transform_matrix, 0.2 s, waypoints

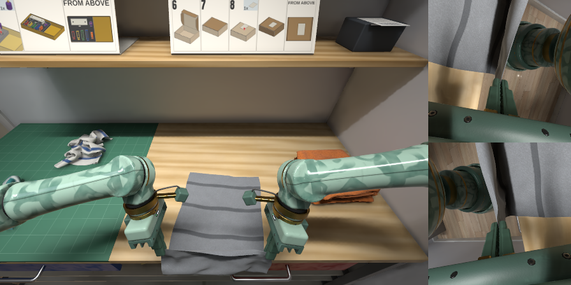R 292 -133 883, -34 18 -92, 94 0 -35, 2. L 299 129 882, -36 -18 -92, -93 1 37, 2. Base. Head 0 43. Camera 154 0 1367, 73 0 -68, 0 -100 0
right matrix: 0.068 0.936 -0.344 0.292 0.983 -0.004 0.182 -0.133 0.169 -0.351 -0.921 0.883; gripper: 0.002
left matrix: 0.060 -0.931 -0.360 0.299 -0.984 0.005 -0.178 0.129 0.167 0.365 -0.916 0.882; gripper: 0.002
base: 0.000 0.000 0.000
head: 0.001 0.750

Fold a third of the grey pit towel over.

right matrix: 0.071 0.909 -0.410 0.307 0.985 0.000 0.171 -0.134 0.155 -0.416 -0.896 0.881; gripper: 0.003
left matrix: 0.063 -0.903 -0.425 0.320 -0.987 0.006 -0.159 0.126 0.146 0.430 -0.891 0.880; gripper: 0.003
head: 0.002 0.751
